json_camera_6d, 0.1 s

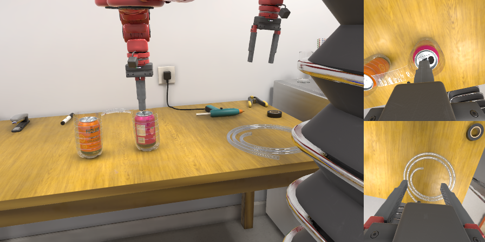R 274 -214 1035, -9 95 31, 96 0 28, 70. L -128 -48 970, 3 95 30, 100 -4 1, 0. Camera 391, -3 -95 -30
{"right": {"position": [0.274, -0.214, 1.035], "rotation": [-0.262, -0.327, 0.908, 0.961, -0.004, 0.276], "gripper": 0.070}, "left": {"position": [-0.128, -0.048, 0.970], "rotation": [-0.020, -0.304, 0.952, 0.999, -0.038, 0.009], "gripper": 0.000}}

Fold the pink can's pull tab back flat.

{"right": {"position": [0.334, -0.218, 1.032], "rotation": [-0.091, -0.309, 0.947, 0.996, -0.032, 0.086], "gripper": 0.070}, "left": {"position": [-0.131, -0.041, 0.973], "rotation": [-0.020, -0.304, 0.952, 0.999, -0.039, 0.009], "gripper": 0.000}}
